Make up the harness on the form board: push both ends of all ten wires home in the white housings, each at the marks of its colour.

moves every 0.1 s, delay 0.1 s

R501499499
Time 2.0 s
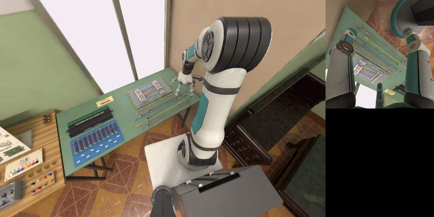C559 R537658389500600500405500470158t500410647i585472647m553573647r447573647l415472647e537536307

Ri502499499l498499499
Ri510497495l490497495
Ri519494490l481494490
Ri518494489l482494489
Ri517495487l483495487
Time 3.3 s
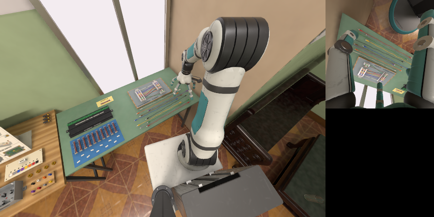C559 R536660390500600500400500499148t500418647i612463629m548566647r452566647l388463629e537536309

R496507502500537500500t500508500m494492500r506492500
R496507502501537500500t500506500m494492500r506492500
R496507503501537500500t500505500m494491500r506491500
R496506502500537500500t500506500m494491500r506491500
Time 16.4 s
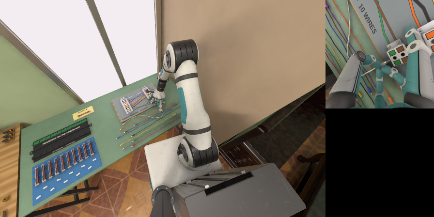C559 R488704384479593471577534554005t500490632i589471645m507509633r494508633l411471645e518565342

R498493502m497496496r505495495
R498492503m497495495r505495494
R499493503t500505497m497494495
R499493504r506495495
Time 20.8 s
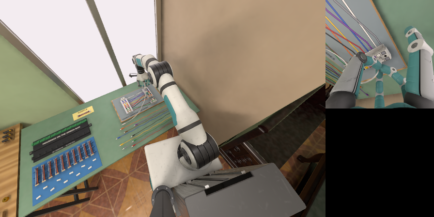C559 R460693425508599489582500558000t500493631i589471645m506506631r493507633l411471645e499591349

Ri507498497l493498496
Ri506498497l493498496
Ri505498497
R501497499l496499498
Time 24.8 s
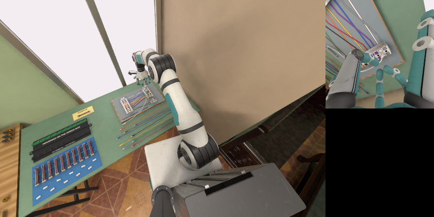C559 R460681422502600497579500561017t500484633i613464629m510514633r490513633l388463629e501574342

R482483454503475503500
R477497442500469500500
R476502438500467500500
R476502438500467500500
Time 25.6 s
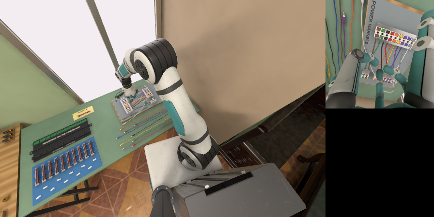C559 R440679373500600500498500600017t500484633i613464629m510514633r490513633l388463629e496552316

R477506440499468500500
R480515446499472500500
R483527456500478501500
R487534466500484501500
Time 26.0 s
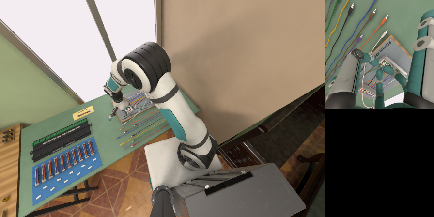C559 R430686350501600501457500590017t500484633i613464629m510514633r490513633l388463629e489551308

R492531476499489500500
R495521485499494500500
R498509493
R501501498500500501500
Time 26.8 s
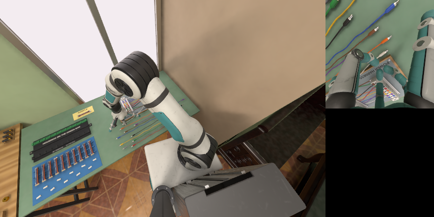C559 R427696342500600500447500585017t500484633i613464629m510514633r490513633l388463629e484555308

R499530495511500507500
R499529494509499505500
R500521497504499503500
R501511499
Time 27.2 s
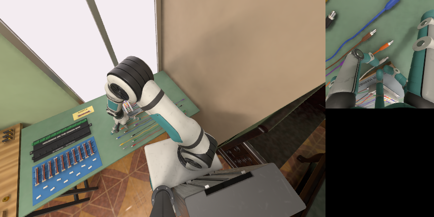C559 R426707341493599511447487584017t500484633i613464629m510514633r490513633l388463629e479559307

R502503499
hold
Rt500502500m499499501r501499501
Rt500505500m497497501r503497501
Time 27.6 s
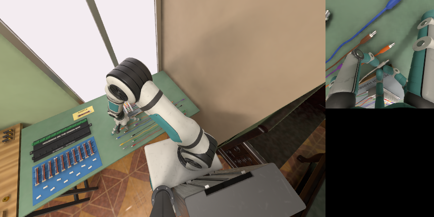C559 R426708341492599512447486584013t500485633i613464629m509512632r491512632l388463629e479560307

Rt500505500r503497501
Rt500505500m497496500r503496500
Rt500505500m500501500r503496500
Rt500505500m500501500r503496500
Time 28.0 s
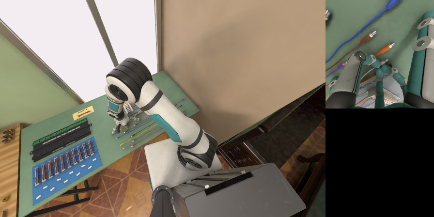C559 R426708341492599512447486584005t500490633i613464629m507509633r493509633l388463629e479560307

Rt500502498m498499499r502498498
Rt500502496i498500502m497496497r503496495l502501502
Rt500501497i496501503l503501503
Rt500501499i495501504m497497498r503497497l504502504
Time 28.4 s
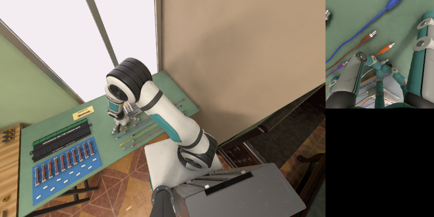C559 R426708341493599511447486584001t500493630i611464631m507507631r494507632l389464630e479560307

Rt500501500i496501504r502499499l505502504
Ri494502505l506502505
Rl505502504
R501498500i497501502
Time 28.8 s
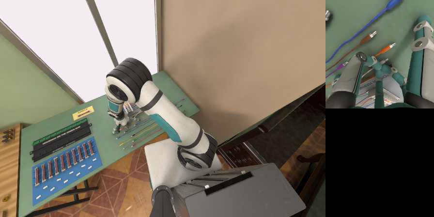C559 R427708341493599511447487584001t500493630i606466635m506507632r494506632l393466634e479560307

R500491504499500499500t500501499i497501502r503498498l505501504
R499484509498500498500t500502499i496501503m497498498l506501504
R496486519495500497500i495502504l506502504
R496494517495500497500t500503498i494502504m497497497r504497497l505502503
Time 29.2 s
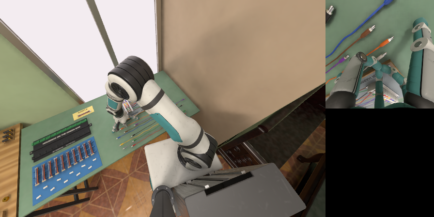C559 R425704346496600507446491584000t500494630i602467638m506507631r494506632l399467639e480559309

R499499508t500501502i511496491m498499501r503499501l488496490
Rt500502502m497498502r504497503
Rm496497502
Rt500496500m499501499r501502498l496499497
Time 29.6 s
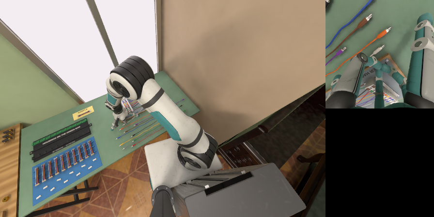C559 R425704348497600505446494584000t500494634i612463630m507506635r494505636l389464630e480561311

R501498500t500493499m501504498r498505497l498500499
R502498496t500491499m503507497r496508498l499500500
R506500484504500503500r497506499
R508505475507500505500
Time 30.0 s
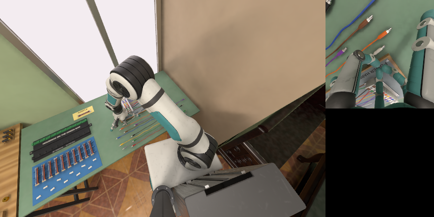C559 R426704345495600507447491584013t500485633i613463629m509512632r491512633l387464629e481559308

R507512481r500501499
R503516493502499501500
R501511499
hold
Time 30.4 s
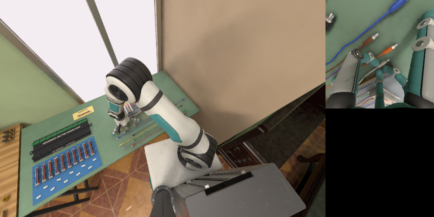C559 R427709340492599512446486583015t500484633i613463629m509513631r491512632l388464630e479560307

Rt500502500m500500501r501500501
Rt500505500m498497501r503497501
Rt500505500
Rt500505500m498497500r503497500
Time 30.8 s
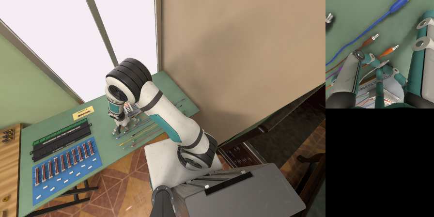C559 R427709340492599512446485583008t500488633i613463629m508510632r493510632l388464630e479560307

Rt500505500m497497500r503496500
Rt500505500m497496500r503496500
Rt500502498m498498498r502498498
Rt500506495i498501502m496495495r504495495l502500502
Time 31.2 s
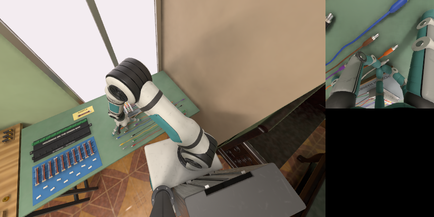C559 R427709340492599512446485583006t500491634i613463629m507510634r493509635l388464630e479560307

Rt500508493i494502505m495493493r506493493l505501505
Rt500509494i493503506m495493494l508502507
Ri494502505l508503506
Ri494502505l507503506
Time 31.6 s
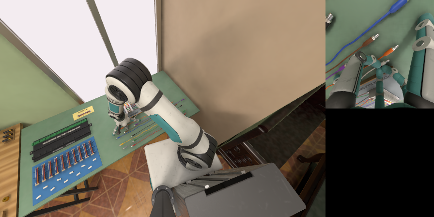C559 R427709340492599512446486583006t500491633i609465633m507510634r493509634l393465634e479560307

hold
Ri494502505l506502505
hold
R501499500500500500500
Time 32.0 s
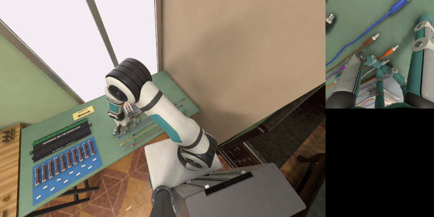C559 R427709340493599512446486583006t500491633i608465633m507511634r493509634l394466635e479560307

hold
Ri494502505l506501504
hold
R501499500500500500500i493502505
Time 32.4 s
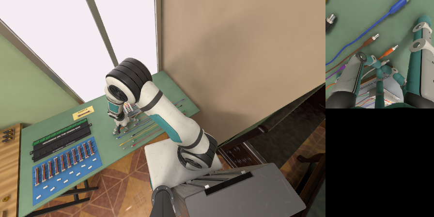C559 R427708340493599512446487583006t500491633i607466635m507511634r493509634l395467637e479560307

Ri493502505l506502504
Rl506502504
Ri494502505l507502504
Rt500507494i495501503m496493494r505493494l505501503
Rt500503498i498501502m498497498r502497498l502500501
Rt500499500i501500500m500501500r500501500l499500500
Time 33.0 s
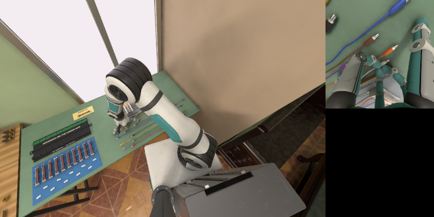C559 R427708340494599511446487583006t500491633i605467636m507511634r493509634l398467638e479559307

Rl500500501
Ri501500499m501501500r499501500l500501500
Rt500498500i498500501m501501500r499501500l499500499
Rt500497500i498501502m501502500r499502500l500500499
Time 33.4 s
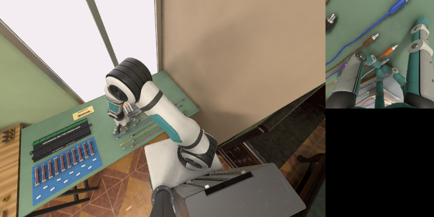C559 R427708340494599511446487583008t500490633i605467636m508511634r493510634l397467638e479559307

Rt500493500i501499499m503504500r497504500l499499499
Rt500495500i504498496m502503499r498503499l496498497
Ri505498496m501500499l492497493
Rt500499499i512496489r500500499l492497493
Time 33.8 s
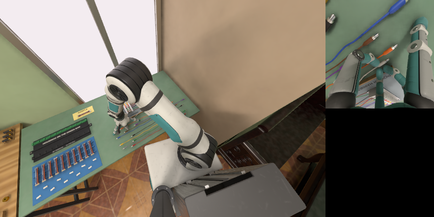C559 R427708340493599511446487583017t500484633i605466636m510514633r490513634l393466635e479559307

R502501498i509496491l495498496
R504502497499500500500i505498494
R505502496498501499500i500500499
R506502496496501498500i500500501l499500499
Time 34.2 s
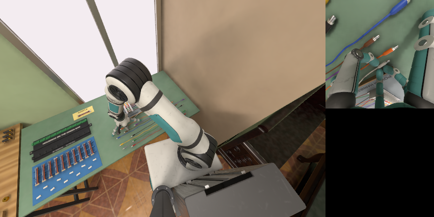C559 R428709340493599510446488583016t500484632i613463628m510513633r491513633l388464630e479560307

R506502494495500497500i499500501
R506502494495500497500i500500501r499500500
R504501497496500497500
R502501499497500498500t500499502
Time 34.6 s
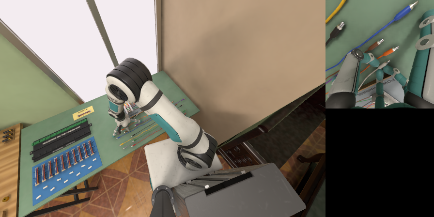C559 R430710337497600504446495584016t500485631i613463628m510513633r490513633l389464631e479561308

R501500499498500499500
hold
R501500500t500498503
Rt500497503
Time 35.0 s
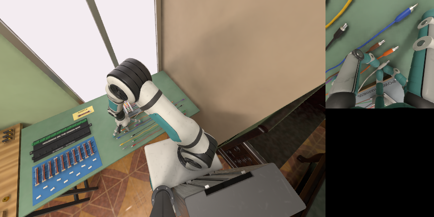C559 R430710337499600502446498584015t500485631i613463629m510513633r490513633l389464631e478561308

hold
hold
Rt500497503
R502501500500498500500
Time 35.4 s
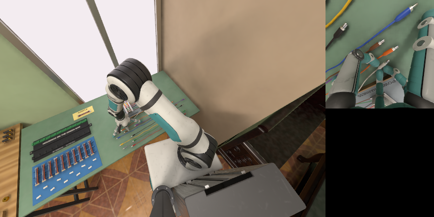C559 R430710337499600501446498584016t500485632i613463629m510513633r490513633l389464631e478561309

R503501501500495500500t500496503
R504501501500493500500
hold
Rr501500500
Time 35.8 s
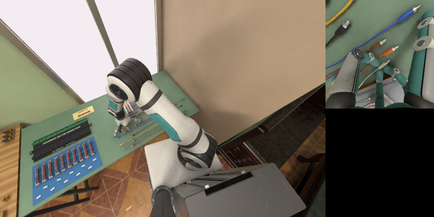C559 R430710338499600501440499580016t500484632i613463629m510513633r490513633l389464631e479561309

R502502500
Rt500502501m498498500r502498500
Rt500504500m497496499r503497500
Rt500505500r503496500
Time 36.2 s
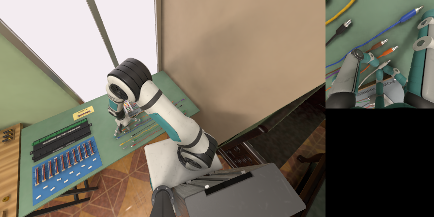C559 R430710338499600501440499580013t500485632i613463629m509512633r491512633l389464631e478561309

Rt500498501m497496500r503496500
R501501501501500501500t500497501m497496500r503496500
Rm497496500r503496500
Rm496496501r504496502
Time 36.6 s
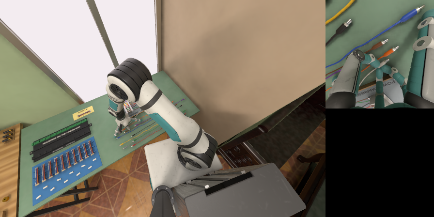C559 R430710338499600502440498580006t500486632i613463629m507508633r494507633l389464631e479561309

Rm495495502r501500500
Rm494495501
Rt500501500m497499498r504499498
Rt500503498i498501501m497498496r506497497l500500499
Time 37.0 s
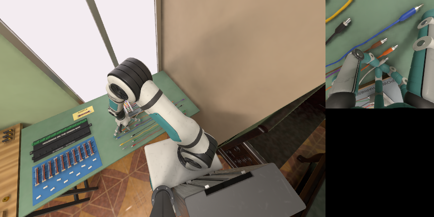C559 R430709338498600502440498580004t500485633i613463629m505504635r492506634l389464631e479561309

Rt500504498i496501503m497498496l502500502
Ri494502505l503501502
Rr505497497l502500501
Ri496501504l502501502
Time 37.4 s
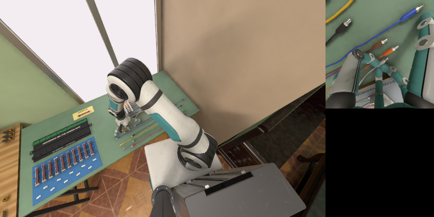C559 R430710338499600502440498580004t500486632i608465633m506504633r494505634l392465633e479561309

Ri495502504l506502504
hold
R502495500500501500500
R502479501500504499500t500504497i494502505m494497496r506495496l506502504
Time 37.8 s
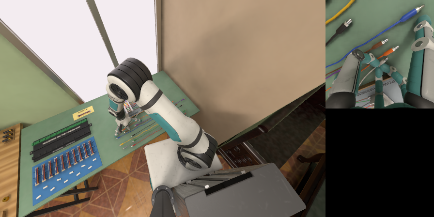C559 R430709338499600501440498580004t500486632i606466635m506504634r494505634l394466635e479561309

R504468503498511498500t500505497i494502504m494496496
R508474507496523497500t500505496i494502504m493496495r507495495l504501503
R511487512494534495500t500506496m493495495r507495495l505501503
R512496513492538495500t500507495i494501503r507494494l506502503
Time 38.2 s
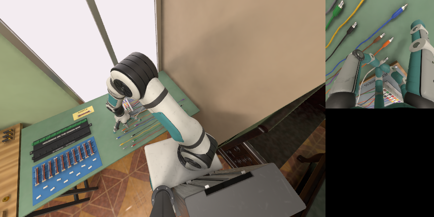C559 R433700340503600497463504593003t500486633i599468640m506504634r494504634l400468639e484556310

R513500513491538496500i494502503l506502504
R513500513491538497500i494502503r507494494
R513500512491539498500i495502503l504501502
R514500512491539500500l505502502
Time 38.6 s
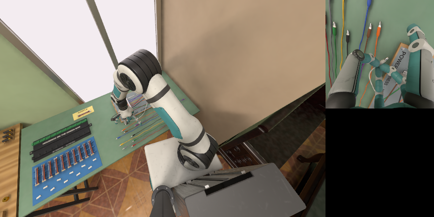C559 R438699345502598482521518596003t500486633i592470643m506504634r494504634l406469643e487559317

R514501512491538502500
R514501512491538503500l502501501
R510502514492534503500i499500500
R501507518496522503500
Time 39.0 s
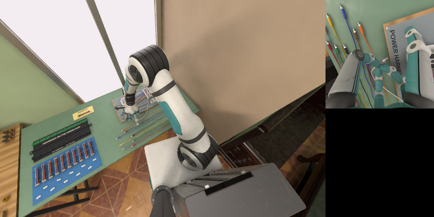C559 R443700351486595471569531566003t500486633i590471645m506504634r494504634l411471644e494559324

R495510518498510502500
R496505510
R500500502500501500500
hold
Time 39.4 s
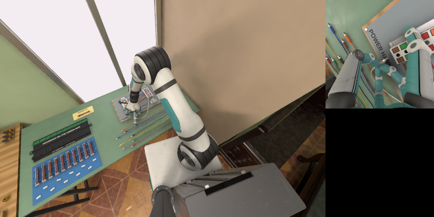C559 R441703356479593471577534554003t500486633i588469645m506504634r494504634l411471645e493563327

hold
R501501506
R500501510
R498498507
